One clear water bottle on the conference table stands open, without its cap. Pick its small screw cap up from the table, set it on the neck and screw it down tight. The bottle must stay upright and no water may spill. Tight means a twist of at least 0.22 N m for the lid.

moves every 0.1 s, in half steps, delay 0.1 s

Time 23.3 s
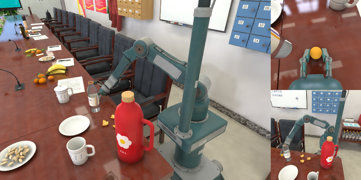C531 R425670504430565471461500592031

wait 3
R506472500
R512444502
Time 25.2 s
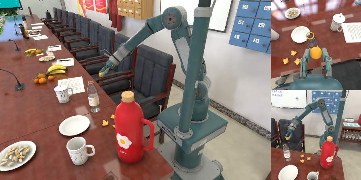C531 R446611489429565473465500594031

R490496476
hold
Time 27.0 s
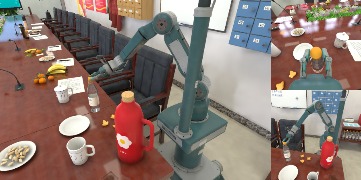C531 R431614479413536467464500593031

R502502498506500486500
R502502498508500482500
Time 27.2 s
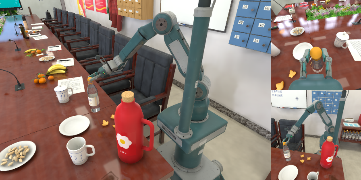C531 R431615479414539467464500593031

R502498498506500488500
R502496500
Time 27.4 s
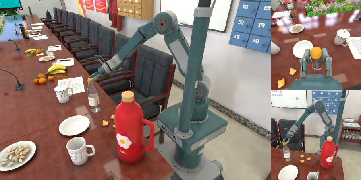C531 R431615479417546468464500593031

hold
hold
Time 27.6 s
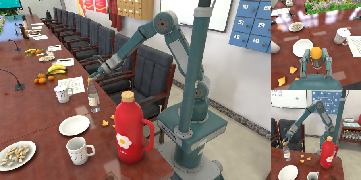C531 R431615479418548469464500593031

R502500498504500488500
R502502498508500476500
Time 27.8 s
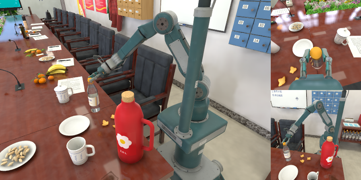C531 R431615479418548469464500593031

R500502498510500474500
R500502498510500478500
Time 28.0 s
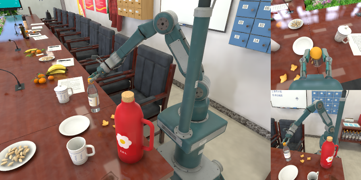C531 R431616479422555470464501593031

R500502498506500486500
hold
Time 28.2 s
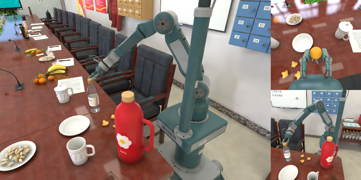C531 R430616479427563472464500593032

hold
hold
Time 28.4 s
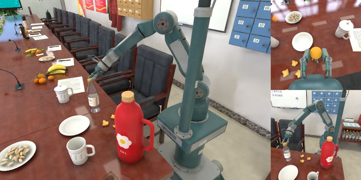C531 R430616479429564472464501593031

R504502502502500498519
hold
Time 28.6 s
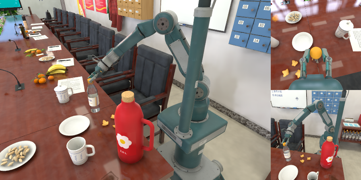C531 R430616479429564472464501593031

hold
R504496498
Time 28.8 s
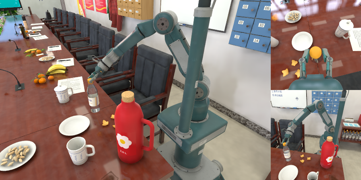C531 R430617479429565473464500593040

hold
hold
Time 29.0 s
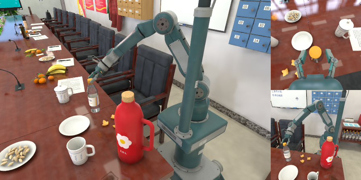C531 R430617479429565473464500593050

R502492498502500494500
R502484498508500480500
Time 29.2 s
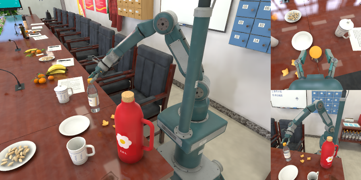C531 R430617479429565473464500593050

R500478498516496470500
R500478498525488468500
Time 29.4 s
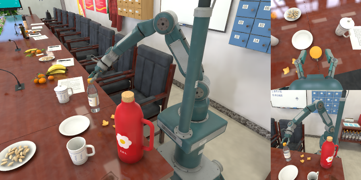C531 R430616479434570474464501593050

R500482500533476465500
R502486498541460463500
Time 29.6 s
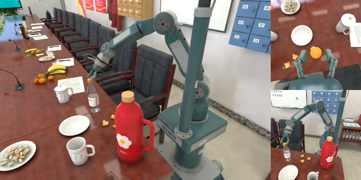C531 R430614479444580478460497592050

R502492500545442461500
R502496500545426461500
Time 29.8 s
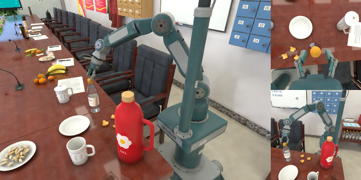C531 R430612478458589483447491584050

R502498500541412461500
R502496500533404463500
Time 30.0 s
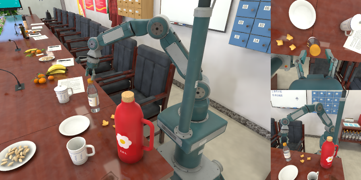C531 R430612478475596490425488565050

R502496500524398470500
R504498500514398484500
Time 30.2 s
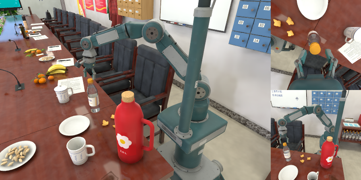C531 R430612479492600496406493533050

R504498498506396496500
R504496500502396500500
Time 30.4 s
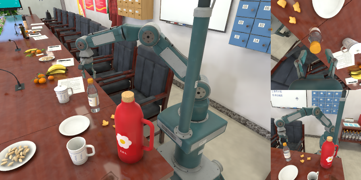C531 R430612479500600500400500496050

R502496500500396500500
R502496500500396500500
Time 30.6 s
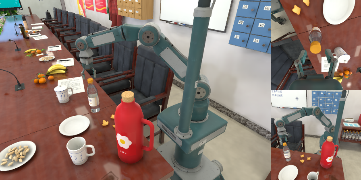C531 R430612479500600500409500459050

R502498500500398500500
R504496498502396500500
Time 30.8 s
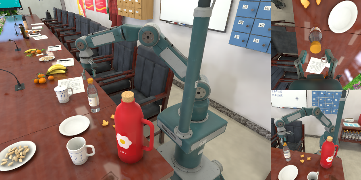C531 R430612479500600500431500427050

R504496498502396500500
R502496498500396500500
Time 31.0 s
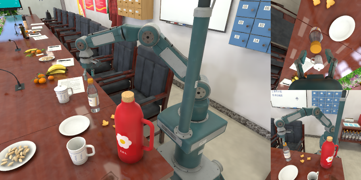C531 R430612479500600500463500407050

R502498500500396500500
R504496500500396502500
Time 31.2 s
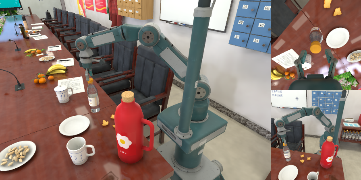C531 R430612478500600500501500400050

R504494500502396502500
R502496500502396500500
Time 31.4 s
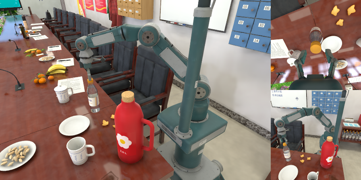C531 R430612479500600500539500408050

R502498498502396500500
R504498500500396500500
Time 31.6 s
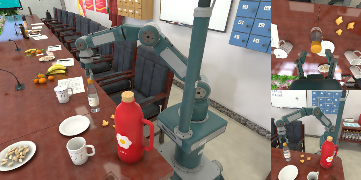C531 R430612479500600500570500429050

R504496500500396500500
R502496500502396500500
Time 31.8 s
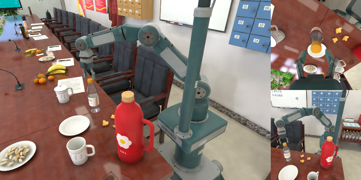C531 R430612479500600500592500460050

R502496498502396502500
R502496498502396500500
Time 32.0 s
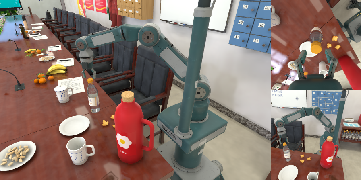C531 R430612479500600500600500498050

R504496500502396500500
R504496500500404500500
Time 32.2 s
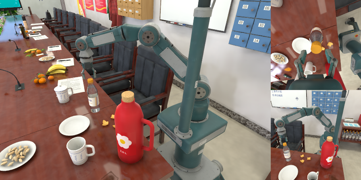C531 R430612479500600500593500536050

R504496500500416500500
R502496500500436500500
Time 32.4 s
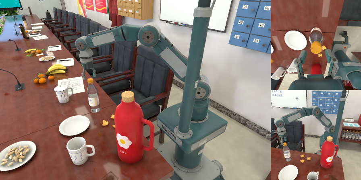C531 R430612479500600500575500566050

R502496498500458500500
R502496500500480502500
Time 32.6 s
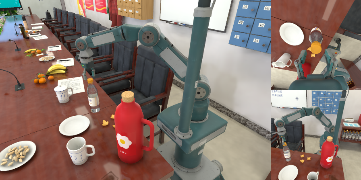C531 R430612479500600500556500583050

hold
R504496500500498500500
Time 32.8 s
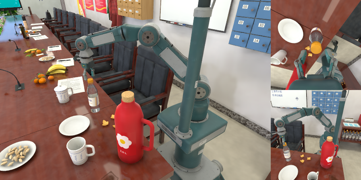C531 R430612479500600500548500588050

hold
hold
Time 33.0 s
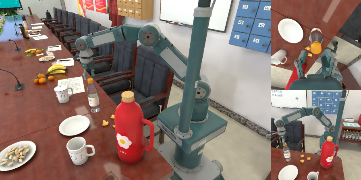C531 R430612479500600500548500588050

R502496498500502500460
R502496500500502500460
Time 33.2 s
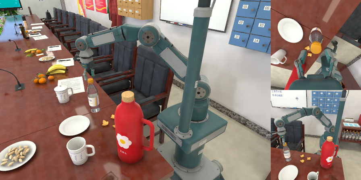C531 R430612479500600500547500588050

R504496500500500500460
R504496500500500502460
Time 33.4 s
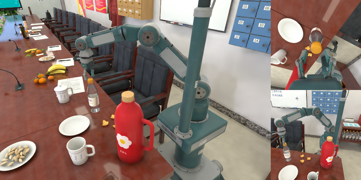C531 R430612479500600500548500588040

hold
R502496500500500500500
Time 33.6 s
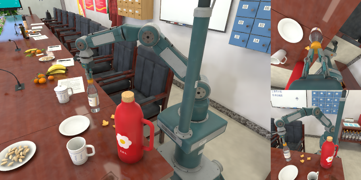C531 R430612479500600500548500588003

hold
R504500498
